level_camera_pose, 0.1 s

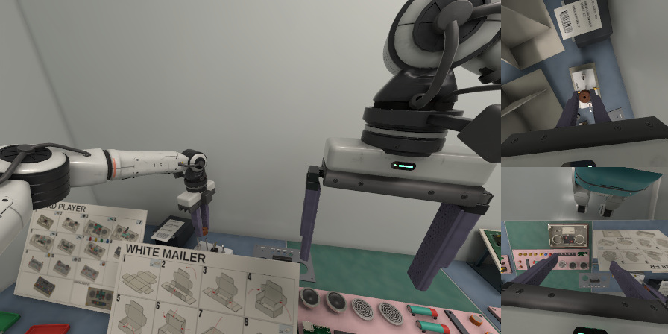R 149 212 172, 0 100 0, -95 0 30, 128. L -169 435 482, 0 100 0, 39 0 92, 28. Base. Camera 1390, 0 38 93, 100 0 0
R537553293500600500405500530128 L458609370500600500539500592028 B500500500

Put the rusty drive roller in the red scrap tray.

L452598366500600500553500585000
